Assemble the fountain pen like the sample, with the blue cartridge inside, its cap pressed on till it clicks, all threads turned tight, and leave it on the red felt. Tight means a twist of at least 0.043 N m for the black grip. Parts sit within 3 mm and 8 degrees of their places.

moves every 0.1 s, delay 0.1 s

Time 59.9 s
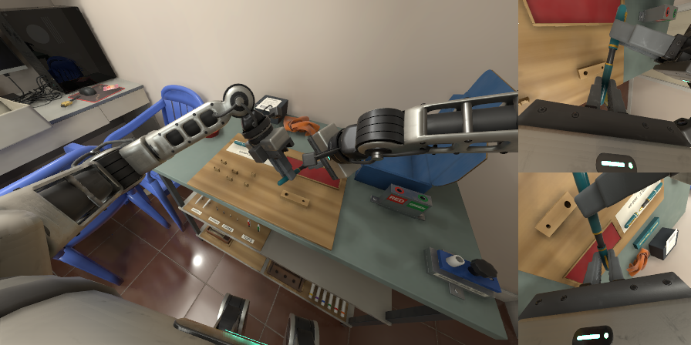C547 R535582336478581554447443564013e603510270 L521582323555579474553443437013e428562310 E514547

hold
hold
hold
R498500499 L501500501
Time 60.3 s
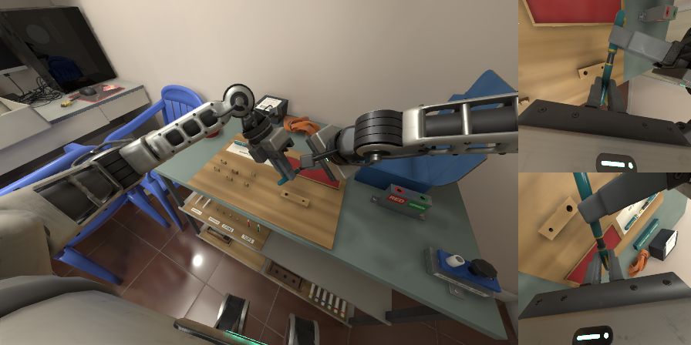C547 R534582335478581554447443564013e603510271 L521582322555579474552443437013e428562310 E514547

R496500497 L503500503
R496500496 L504500503
R496500496 L504500503500499500500
R495500496499500501500 L505500504501499499500
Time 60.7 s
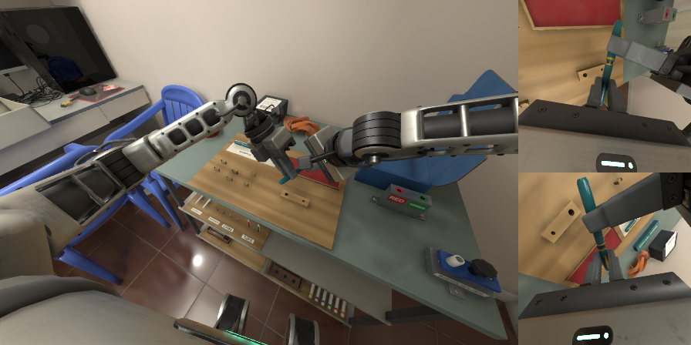C547 R533582334478581554447443564013e602510271 L522582324555579474553443437013e429562311 E514547

R494500496498499502500 L505500505501499499500
R492500494 L506499506501498498500
R490499493498497503500 L507499506502498498500
R489499492 L507499507502497498500
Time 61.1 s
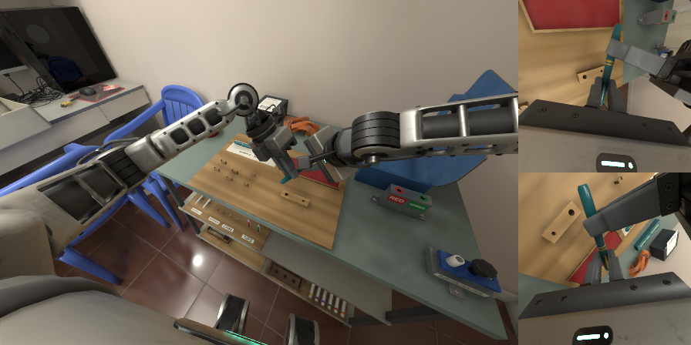C547 R533582334479582554448444564013e602510271 L523582324555579474552443437013e430562311 E514547

R488499491 L508499508
R488500491498497503500
L506500506502498498500
L505499505
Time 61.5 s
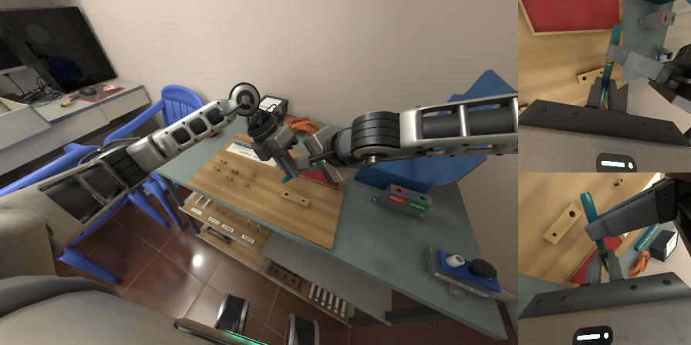C547 R532582333478582554448444564013e602510271 L523582325555579474553443437013e431562311 E514547

L505499505
hold
R492500495499498502500 L504499504
R495499496500499501500 L501499502501499499500
R497500498 L499499500500500500500
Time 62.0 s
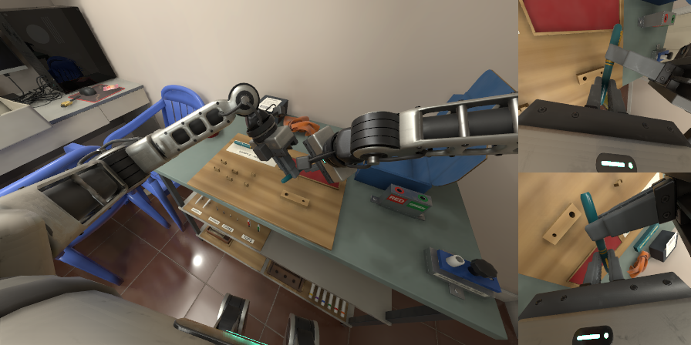C547 R532582333478581554448444564013e602510271 L523582325556579475553443437013e430562311 E514547

R500500500500499500500 L498499499
R501500501 L499500499500500500500
R502500501 L499500499
R502500501500501500500 L499500499
hold
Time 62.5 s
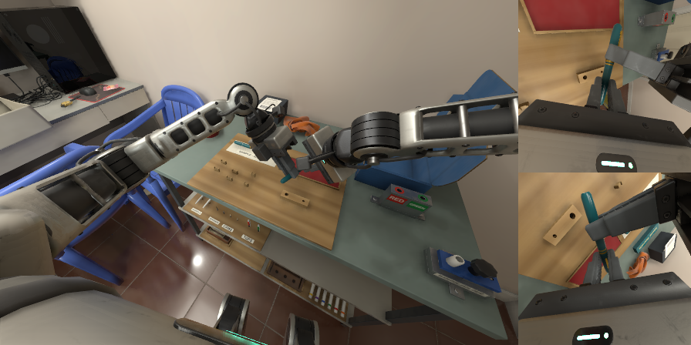C547 R532582333477581554447443563013e602510271 L523582324556579475553443437013e430562311 E514547

hold
L499500499499500500518
hold
hold
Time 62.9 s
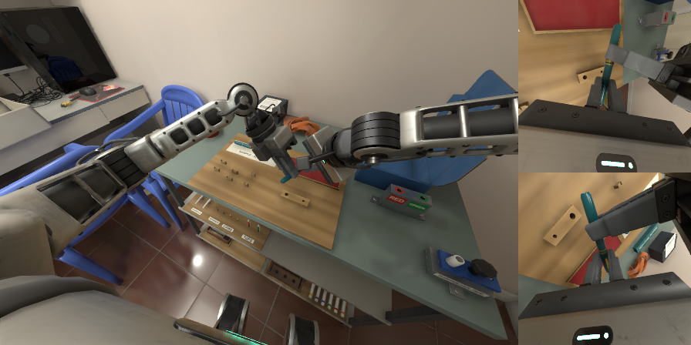C547 R532582333478581554448443564013e602510271 L523582324556579475553443437016e430562311 E514547

hold
L498498501
L492489504
L483480506
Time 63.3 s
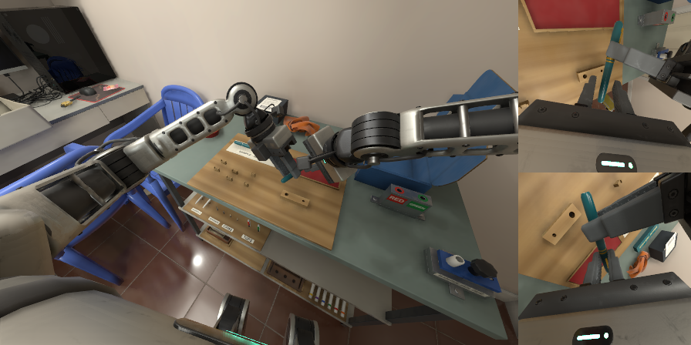C547 R532582333478581554448443564013e603510271 L522581324556579474553442438031e429562311 E514547

L469481503
R500501500499501500500 L457487499
R503503502495506501500 L450494496
R507504505490512501500 L449499494
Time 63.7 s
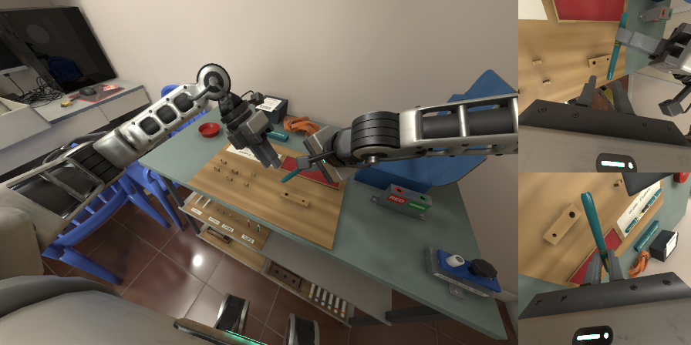C547 R532583333479582553449444566013e602510271 L507574325556579475553443438031e420559309 E514547

R510506507485518502500e487495509 L458500495500501501500
R512508509482522502500 L470500496
R514509509482525500500 L484500498
R514508508483526499500 L495501499500500500500
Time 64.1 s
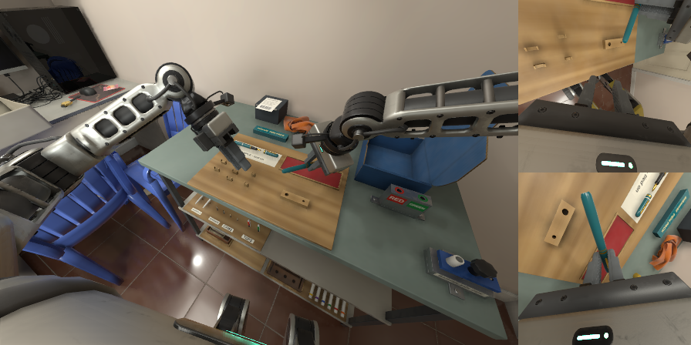C547 R537586337489592537473461588013e598509275 L491574323555579474553443437031e404556301 E514547

R514507509484526498500 L500500500
R514507509485526497500
R514508509486527495500
R514509509487527493500
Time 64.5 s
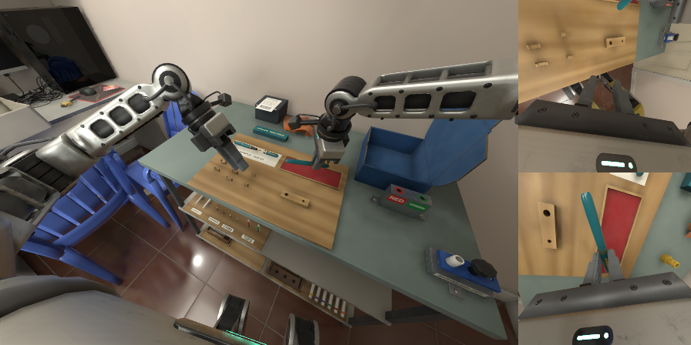C547 R543589340503599515510484598013e590512281 L490574323555579474553443437031e403556300 E514547

R514512508488526492500
R513516507489524492500
R508521505493515494500
R503524503498506497500
